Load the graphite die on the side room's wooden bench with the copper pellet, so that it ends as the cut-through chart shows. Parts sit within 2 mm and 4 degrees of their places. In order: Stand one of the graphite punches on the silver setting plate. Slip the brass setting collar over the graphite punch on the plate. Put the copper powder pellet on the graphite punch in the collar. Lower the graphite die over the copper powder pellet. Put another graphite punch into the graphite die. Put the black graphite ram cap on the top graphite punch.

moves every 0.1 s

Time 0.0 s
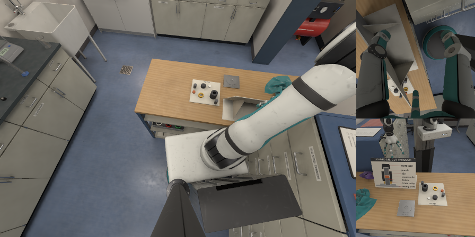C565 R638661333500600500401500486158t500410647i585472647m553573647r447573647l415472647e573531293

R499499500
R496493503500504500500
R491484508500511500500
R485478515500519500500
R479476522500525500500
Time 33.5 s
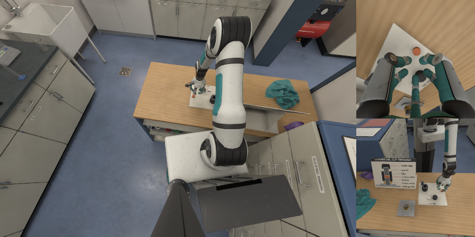C565 R538711404501600500546500589039t500472647i526491646m516522646r484522647l475492646e541563347

R482528492
R494522497
R500512499
hold
R501499499
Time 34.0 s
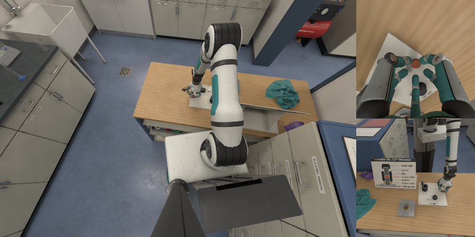C565 R534719403500600500546500589039t500472647i526491646m516522646r484522647l474492646e538569350

hold
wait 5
R502500500
hold
R502499499
hold
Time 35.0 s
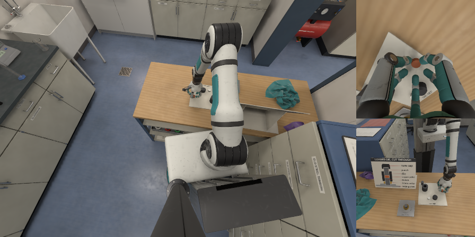C565 R535719403500600500546500589039t500472647i526491646m516522646r484522647l474492646e539569350

hold
R501506500
R502512500
R502514500
R501512500
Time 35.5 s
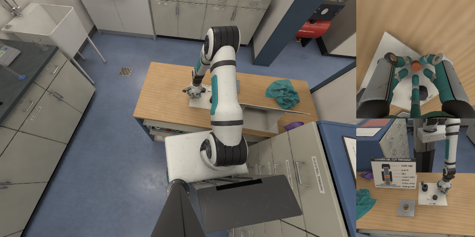C565 R535724403500600500546500589039t500472647i526491646m516522646r484522647l474492646e539572352

R501507499
hold
hold
Rt500502500i499501501m500499501r501498500l501500501
Rt500505500i496502501m498497501r503496500l504501501
Rt500505500i496502500m497496500
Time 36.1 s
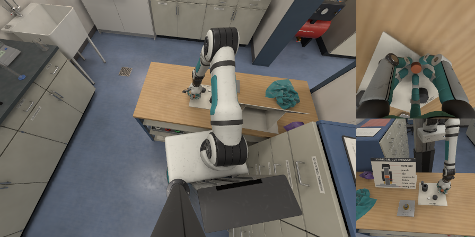C565 R535726403500600500546500589034t500475647i524492647m515521647r485520647l476492647e539574353

Rt500505500i494502500m496495500r504496500l506502500
Rt500505500i494502500m496495500r504496500l506502500
Rt500505500i494502500m497495500r503496500l506502500
Rt500505500i494502500m496495500r503495500l506502500
Rt500501499i498500499m499499499r502497499
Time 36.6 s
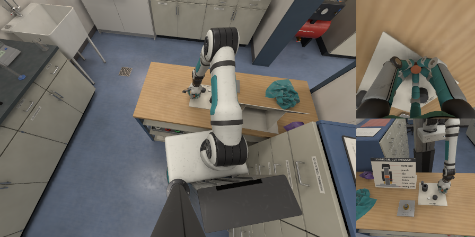C565 R535725403500600500546500589023t500481647i519494648m512516648r489516648l482494648e539574353

Rt500505497i492502495m495493495r505493495l508503495
Rt500510494i485505491m491488491r509488491l515505490
Rr508489492l514505491
Rm492489493l513504492
Ri486504493r507490494l513504493
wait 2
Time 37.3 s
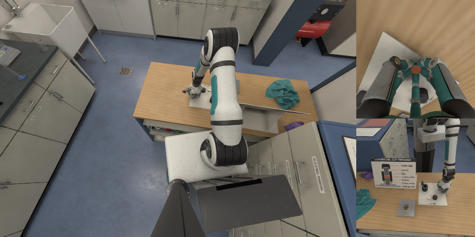C565 R535726403500600500546500589020t500482646i518494647m511515646r490514646l483494647e539574353

R501487499
R504475501
R516468505
R530469509
R542477513
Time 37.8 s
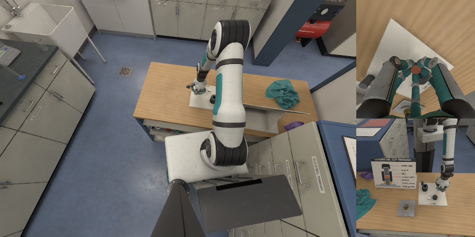C565 R542714405500600500546500589020t500482646i518494647m511515646r490514646l483494647e543566349

R548488516
R550496516
R550498517
R550499516
R550499516
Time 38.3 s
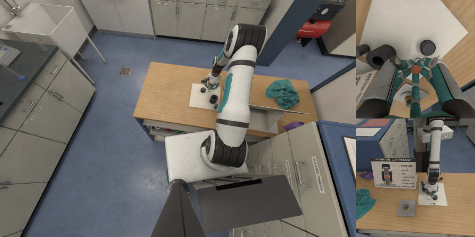C565 R567711414499600500546500589020t500482646i518494647m511515646r490514646l483494647e557570350

R550499516
R550499517
R549499516
R549499516
R549499516
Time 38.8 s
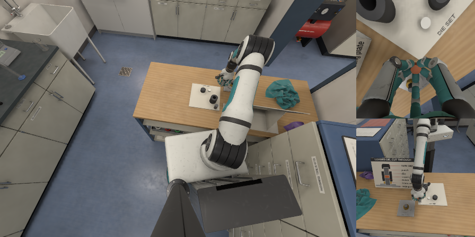C565 R596711424499600500546501589020t500482646i518494647m511515646r490514646l483494647e570580351

R549499516
R548499516
R545499515m493489494
R535499511
R524499507i485504492m493489493r508490493l514504492
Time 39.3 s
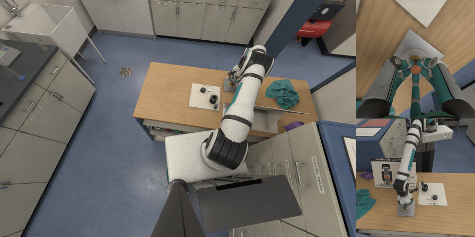C565 R618711432499600500546501589020t500482646i518494647m511515647r490514646l483494647e580597352

R512498503t500510495i484505491m492488492r509489492l515504491
hold
R499500500m492488493r508489493
R499502500
R499502499
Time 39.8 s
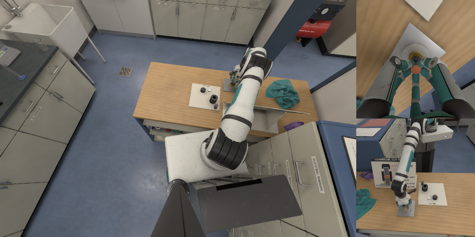C565 R621712433500600500546500589020t500482646i518494647m511515646r490514646l484494647e582601352

R499501499
R499501498
hold
R499500499
hold
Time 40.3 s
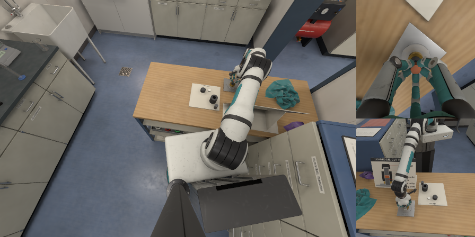C565 R621713433500600500546500589020t500482646i518494647m511515647r490514646l484494647e582601352

hold
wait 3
R499498498
R498498498
hold
hold
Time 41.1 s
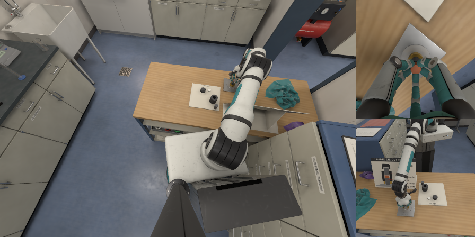C565 R620713433500600500546500589020t500482646i518494647m511515647r490514646l484494647e582601352

hold
R500501499
R500504499501500501500
R500504499
R500502499
R499500499
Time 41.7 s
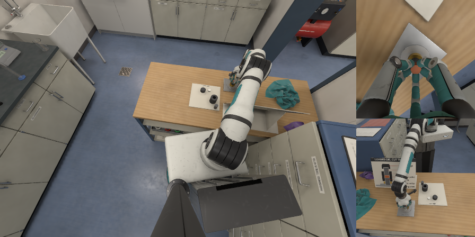C565 R621715433499600501546500589020t500482646i518494647m511515647r490514646l484494647e582602352

hold
hold
Rt500506497i491503495m495493496r504494497l508502496
Rt500501500i499500500m500499500r500499500l501500500
Rt500499500i501500500m500501500r500501500l499500500
Rm501500500
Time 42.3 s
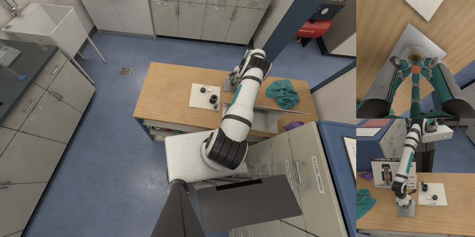C565 R621715433499600501546500589023t500480647i519494647m512516647r489516647l482494647e582602352

Rt500499499i501500499m500500499r500500499l500500499
Rm501501499r499501499l499500499
Rt500495500i504498500m503504500r497503500l496498500
Rt500493500i507497500m505507500r495506500l492497500
Ri505498500m503505500r496505500l494498500
R500499499t500497500r498503500
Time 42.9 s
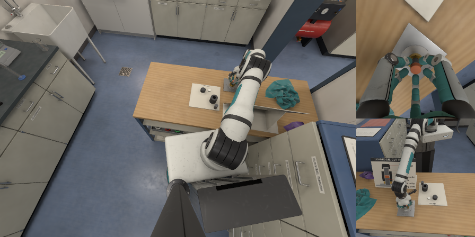C565 R621715433499600501546500589037t500473646i525492647m516522646r485521646l475492646e582602352

hold
hold
hold
R497487496
R493476493t500498500i503499500m501502500r498502500l497499500
R482473485t500494500i506498500m504504500r496505500l494498500
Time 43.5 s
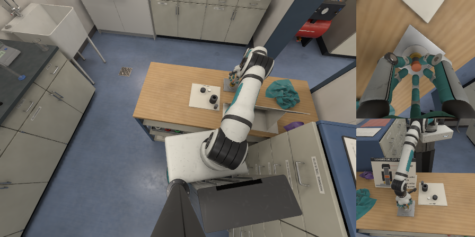C566 R619710432499600501546500589038t500473646i526492647m516522646r484522646l474491646e581597351

R472480475t500491500i509497500m505507500r494508500l491497500
R465486468t500489500i510497500m507509500r494509500l490497500
R461493464499500500500t500489500i511497500m507509500r493509500l489497500
R458497463
R458499463
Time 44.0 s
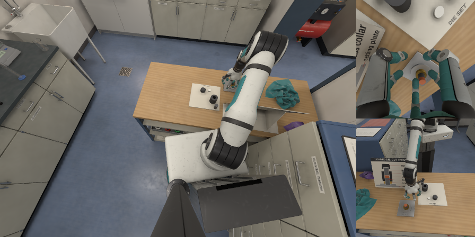C565 R604705418499600501546500589064t500459646i538488647m524532646r477532646l462488646e573572346

R458499463i502499500m501502500
R459500463
R460501463
R461503464499500500500
R469507472
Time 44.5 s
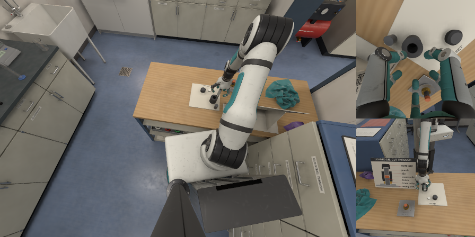C565 R580705397500600500546500589070t500457646i541487647m525535647r475534646l459487646e564559341

R481511483500500500500
R491510492
hold
R500500498
hold
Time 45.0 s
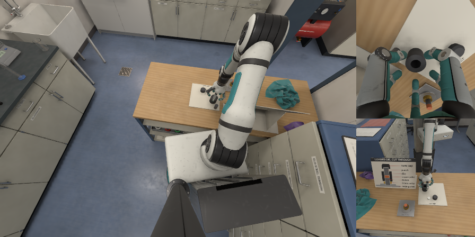C565 R574709392500600500546500589070t500457646i541487647m525535647r475534646l459487646e561559341

hold
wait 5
R501500499
hold
hold
hold
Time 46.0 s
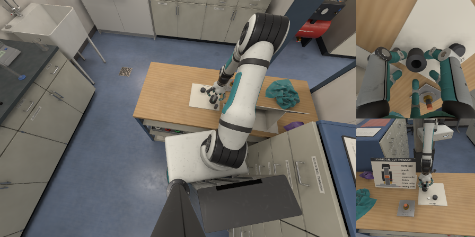C565 R575709392500600500546500589070t500457646i541487647m525535647r475534646l459487646e562559342

R500507500
R500515501
R500518500
R501515500
R501509499
